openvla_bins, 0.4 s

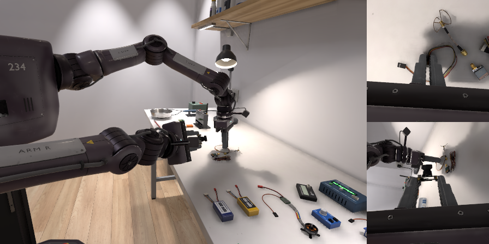R 38 56 632, 59 0 81, 17 98 -12, 31. L 184 102 898, 6 97 23, -46 23 -86, 5. Camera 1114, 4 -96 -29

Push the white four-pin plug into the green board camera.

128 128 128 128 128 128 52 125 88 101 119 124 124 14
